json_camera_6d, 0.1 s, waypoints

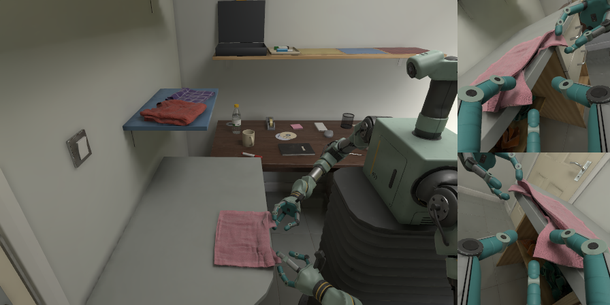R 205 293 1078, -58 52 -63, -81 -27 52, 51, tips 0 -34 147, 29 16 147, -29 17 146. L 192 370 909, -52 -24 82, 84 -30 45, 56, tips 0 36 147, 31 -18 147, -31 -18 147. Base. Camera 1543, -2 -88 -48
{"right": {"position": [0.205, 0.293, 1.078], "rotation": [-0.099, -0.812, -0.575, -0.808, -0.271, 0.522], "gripper": 0.051, "thumb": [0.000, -0.034, 0.147], "index": [0.029, 0.016, 0.147], "middle": [-0.029, 0.017, 0.146]}, "left": {"position": [0.192, 0.370, 0.909], "rotation": [-0.137, -0.924, -0.357, 0.842, -0.298, 0.449], "gripper": 0.056, "thumb": [0.000, 0.036, 0.147], "index": [0.031, -0.018, 0.147], "middle": [-0.031, -0.018, 0.147]}, "base": [0.000, 0.000, 0.000]}

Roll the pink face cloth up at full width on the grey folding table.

{"right": {"position": [0.205, 0.293, 1.078], "rotation": [-0.097, -0.810, -0.579, -0.810, -0.273, 0.518], "gripper": 0.047, "thumb": [0.000, -0.031, 0.147], "index": [0.026, 0.014, 0.147], "middle": [-0.027, 0.016, 0.146]}, "left": {"position": [0.192, 0.370, 0.909], "rotation": [-0.137, -0.924, -0.357, 0.842, -0.298, 0.450], "gripper": 0.052, "thumb": [0.000, 0.033, 0.147], "index": [0.029, -0.017, 0.147], "middle": [-0.028, -0.016, 0.147]}, "base": [0.000, 0.000, 0.000]}
